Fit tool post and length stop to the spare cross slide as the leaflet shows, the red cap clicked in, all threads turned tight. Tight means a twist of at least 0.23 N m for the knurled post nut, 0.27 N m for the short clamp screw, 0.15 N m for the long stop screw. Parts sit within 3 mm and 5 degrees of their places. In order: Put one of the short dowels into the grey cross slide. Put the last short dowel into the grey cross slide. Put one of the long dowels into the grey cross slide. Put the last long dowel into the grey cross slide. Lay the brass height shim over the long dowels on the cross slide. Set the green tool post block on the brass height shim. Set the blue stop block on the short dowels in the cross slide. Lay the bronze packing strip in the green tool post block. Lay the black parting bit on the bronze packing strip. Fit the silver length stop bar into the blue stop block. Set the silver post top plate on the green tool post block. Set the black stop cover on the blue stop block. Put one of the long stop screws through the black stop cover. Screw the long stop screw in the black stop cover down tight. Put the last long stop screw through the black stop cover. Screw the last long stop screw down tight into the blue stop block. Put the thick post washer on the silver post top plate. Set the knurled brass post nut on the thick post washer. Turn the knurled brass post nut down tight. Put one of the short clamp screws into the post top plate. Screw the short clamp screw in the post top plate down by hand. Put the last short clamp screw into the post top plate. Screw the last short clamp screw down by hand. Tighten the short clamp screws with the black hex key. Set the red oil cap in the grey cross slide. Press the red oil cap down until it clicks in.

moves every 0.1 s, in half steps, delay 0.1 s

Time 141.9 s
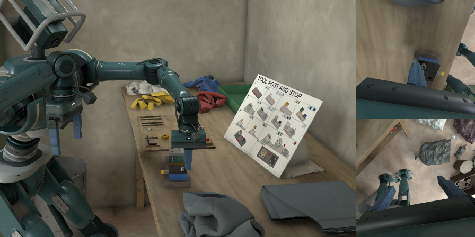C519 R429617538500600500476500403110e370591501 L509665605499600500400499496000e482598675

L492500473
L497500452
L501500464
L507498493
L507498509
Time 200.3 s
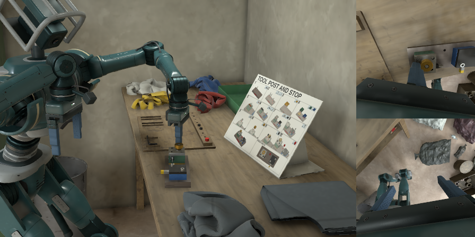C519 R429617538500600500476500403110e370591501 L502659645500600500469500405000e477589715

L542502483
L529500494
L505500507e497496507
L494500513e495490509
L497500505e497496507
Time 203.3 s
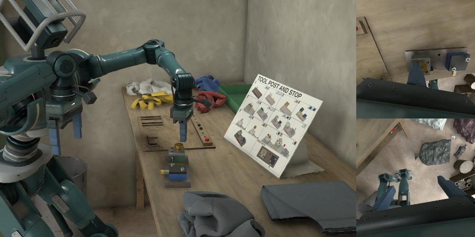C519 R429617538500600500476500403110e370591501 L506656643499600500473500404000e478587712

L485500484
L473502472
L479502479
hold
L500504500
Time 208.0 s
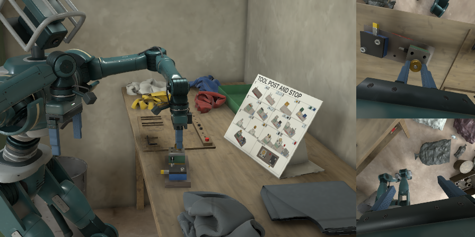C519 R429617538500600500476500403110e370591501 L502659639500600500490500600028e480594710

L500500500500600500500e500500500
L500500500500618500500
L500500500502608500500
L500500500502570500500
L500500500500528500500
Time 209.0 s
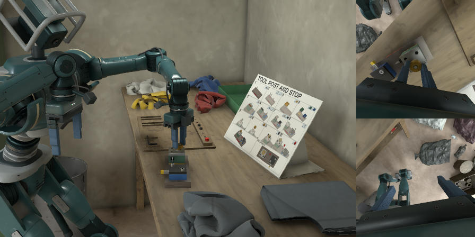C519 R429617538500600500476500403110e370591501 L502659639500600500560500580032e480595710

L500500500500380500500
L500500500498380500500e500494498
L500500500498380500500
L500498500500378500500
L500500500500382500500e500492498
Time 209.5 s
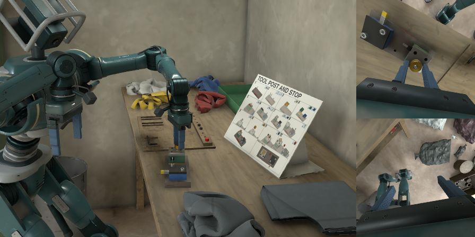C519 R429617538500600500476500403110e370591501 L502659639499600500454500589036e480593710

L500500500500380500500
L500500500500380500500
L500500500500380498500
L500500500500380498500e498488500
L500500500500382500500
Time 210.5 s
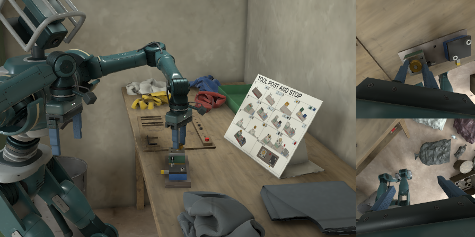C519 R429617538500600500476500403110e370591501 L502659639500600500457500410036e479589709

L500500500500430500500
hold
L500500500500496500500
hold
hold
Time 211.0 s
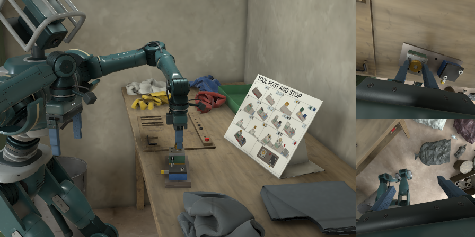C519 R429617538500600500476500403110e370591501 L502659639499600500510500400036e479588709

L500500500500500500464
hold
hold
hold
L500500500500506500500
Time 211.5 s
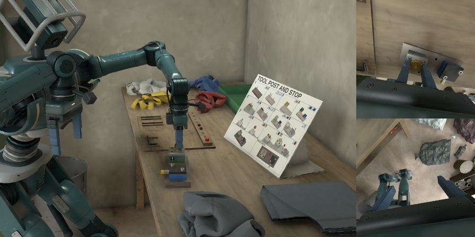C519 R429617538500600500476500403110e370591501 L502659639499600500510500401028e479588709

L500500500500526500500e500494498
L500500500500546500500
L500500500500538500500
hold
hold
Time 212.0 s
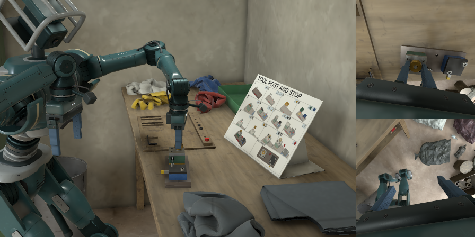C519 R429617538500600500476500403110e370591501 L502659639499600500489500401029e479588709

L500500500500550500500
L500500500500596500500
L500500500500614500500
L500500500500610500500
L500500500500570500500
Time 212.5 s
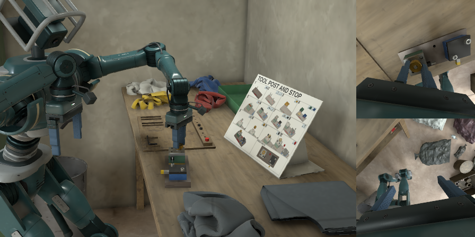C519 R429617538500600500476500403110e370591501 L502659639499600500438500422030e479590710

L500500500500526500500
hold
hold
L500500500500552500500e500496498
L500500500500598500500
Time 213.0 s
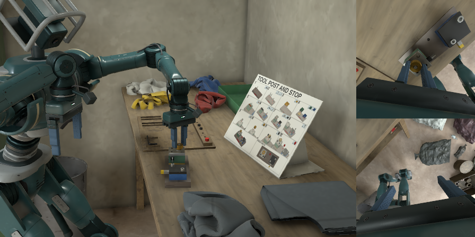C519 R429617538500600500476500403110e370591501 L502659639499600500418499443028e479591710

L500500500502616500500
L500500502500610500500
L500500500500570500500
L500500500500528500500
L500500500500506500500
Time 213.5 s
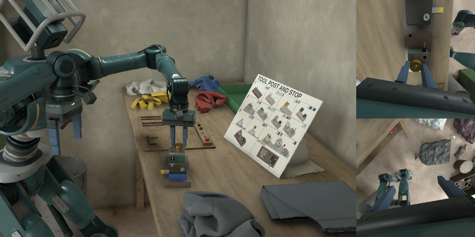C519 R429617538500600500476500403110e370591501 L502659639499600500403499524029e480592710

hold
L500500500500508500500
L500500500500548500500
L500500500500590500500
L500500500500612500500e500500500
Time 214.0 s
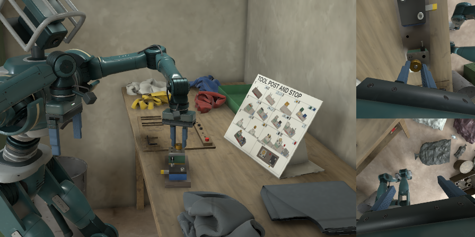C519 R429617538500600500476500403110e370591501 L502659639499600500408499539029e480592710

L500500500500610500500
L500500500500570500500
L500500498500528500500
hold
hold
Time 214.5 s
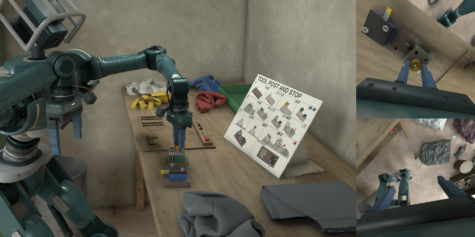C519 R429617538500600500476500403110e370591501 L502659639499600500456500590029e480593710

L500500500500502500510
L500500500500502500507
hold
hold
L500494500
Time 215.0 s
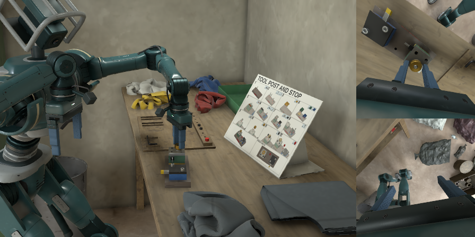C519 R429617538500600500476500403110e370591501 L502659639499600500457500590036e480593710

L500482500
L501474508
L506474523500498500500
L513480549500496500500
L524490575500494500500
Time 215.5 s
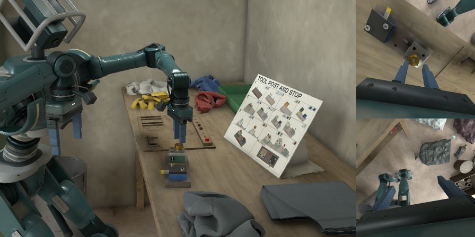C519 R429617538500600500476500403110e370591501 L503654642499600500456500590036e479591712

L529502595500492500500
L530508605500492502500
L531512609500492502500e463504564
L533512608500492500500e461504561
L533512610502492500500
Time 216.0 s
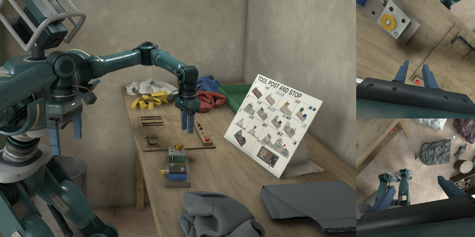C519 R429617538500600500476500403110e370591501 L511655669499600500450500587036e471593730

L533512610502492500500
L533514610502492500500
L531512611500492500500
L531514611500492500500
L533516608500492500500
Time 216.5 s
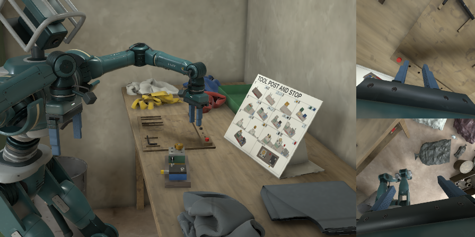C519 R429617538500600500476500403110e370591501 L520658699499600500444500583036e460596743

L532524602502492500500
L525532585502494500500e493506507
L518538562502496500500
L511534531
L503526510500498500500
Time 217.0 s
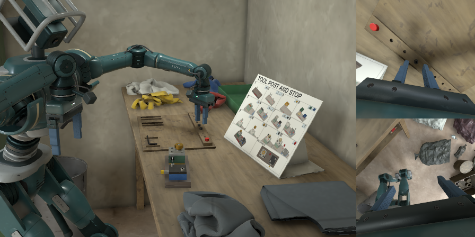C519 R429617538500600500476500403110e370591501 L526666721499600500439499579036e457599746

hold
L500502500
hold
hold
L500502498500500500488
L497506496
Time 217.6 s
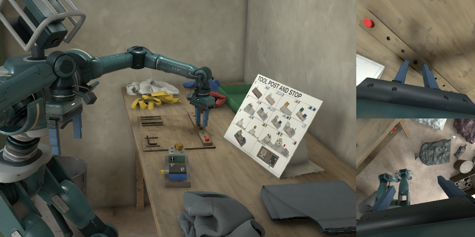C519 R429617538500600500476500403110e370591501 L527668722499600500439499579034e457600746

L497514496
L498520498
L500518500
L500514500
hold
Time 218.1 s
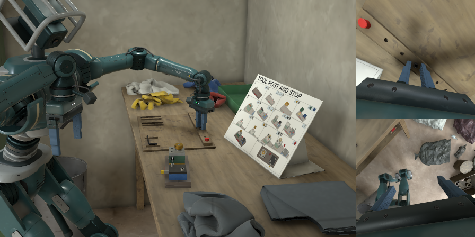C519 R429617538500600500476500403110e370591501 L526672721499600500439499579024e457601746

hold
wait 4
L500498500
hold
hold
hold
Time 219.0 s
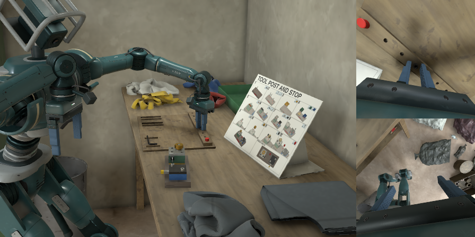C519 R429617538500600500476500403110e370591501 L526673721499600500439499579024e458601746

L500500500500502500476
hold
hold
hold
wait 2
L500492500
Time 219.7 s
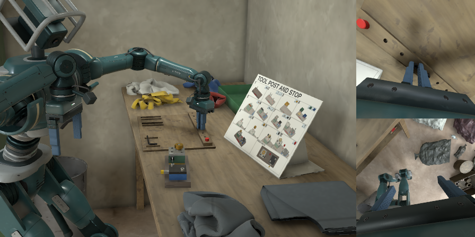C519 R429617538500600500476500403110e370591501 L526673721499600500439499579012e458601746

L500478500
L499462494500498500500
L493452481
L485450456500496500500
L474456425500492500500
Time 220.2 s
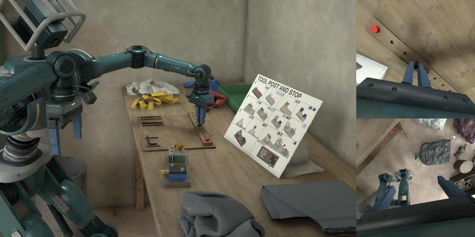C519 R429617538500600500476500403110e370591501 L525664718499600500438499579012e457599747

L467466402500488500500e512484488
L463476390500488500500e519484481
L461482391500488500500e523484476
L460484387500488500500e531488467
L463484388498488500500e534486460
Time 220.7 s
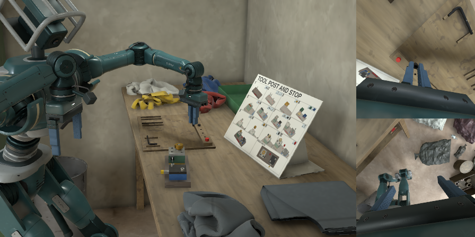C519 R429617538500600500476500403110e370591501 L516656691499600501430499572012e460595743

L463484388498488500500e537486454
L460484387498488500500e539484448
L461486389500488500500e541482437
L461486389500486500500e540482431
L461484389498486500500
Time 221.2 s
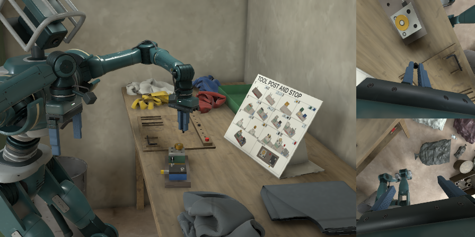C519 R429617538500600500476500403110e370591501 L505652661499600501423499564012e470591730

L463490392498488500500
L467504402500490500500
L474518423500492500500
L485530454
L493532479498498498500
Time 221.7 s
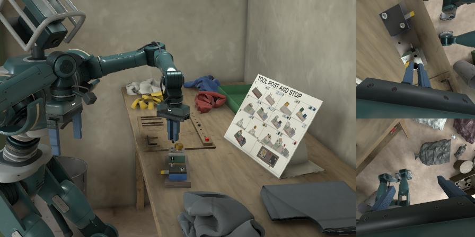C519 R429617538500600500476500403110e370591501 L496653636499600501417499556012e479589710

L499526494
L500516500
L500508500
L500502500
hold
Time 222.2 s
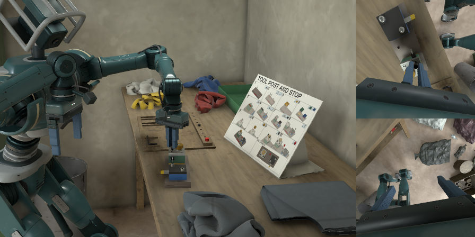C519 R429617538500600500476500403110e370591501 L496658634500600500417500555012e480592708

hold
L500504502
L501508504
L499510504
L498510500
L500510500
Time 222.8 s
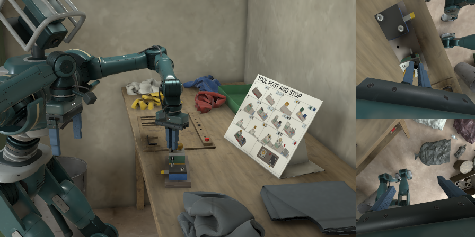C519 R429617538500600500476500403110e370591501 L496660635500600500417500555012e480593708

L500510500
hold
hold
L500494500
L500484500e498486500
L500482500
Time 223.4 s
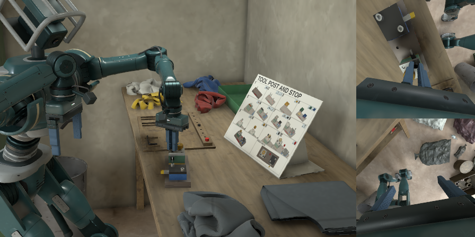C519 R429617538500600500476500403110e370591501 L496661635500600500417500555012e480593708

hold
hold
hold
hold
hold
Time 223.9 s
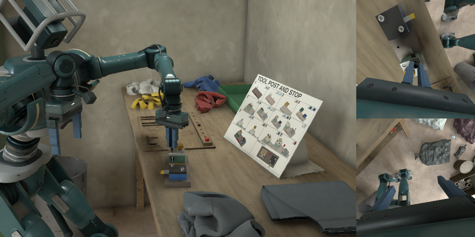C519 R429616538500600500476500403110e370591501 L496658635500600500417500555012e480591708

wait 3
L500502502
L503506504
L503508504
L500510500
L500510500
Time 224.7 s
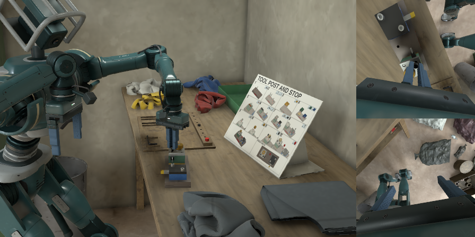C519 R429617538500600500476500403110e370591501 L496659635500600500417500555012e480592708

L498512500
hold
hold
L500504500500546502500
L500504500500592502500
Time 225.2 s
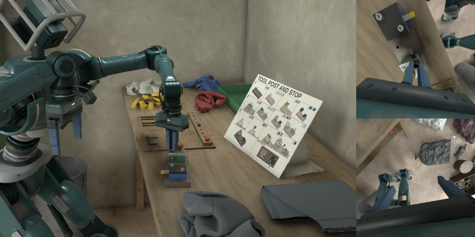C519 R429617538500600500476500403110e370591501 L496661635500600500417500556012e480593708

L500504500500612500500
L500504500502604500500e500500500
L500504500502568500500
hold
hold
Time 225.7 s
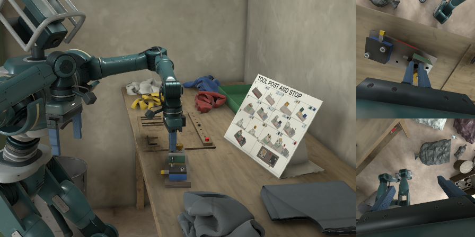C519 R429617538500600500476500403110e370591501 L496661635500600500483500599012e480593708

hold
L498504502500500502510
L498504502500500502507
L500502500
hold
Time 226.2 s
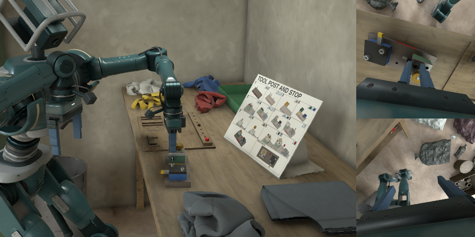C519 R429617538500600500476500403110e370591501 L496661635499600500485500599019e480594708

L500490500
L500474500
L500470500
hold
L500496500
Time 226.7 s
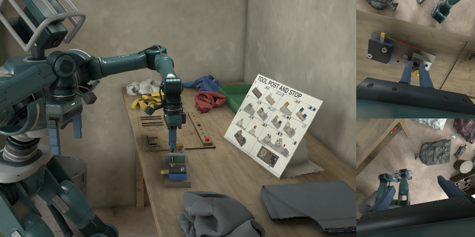C519 R429617538500600500476500403110e370591501 L496657635499600500485500599019e480592708

hold
hold
L505500491500514500481
L509500482500528500500
L513500476500532500500
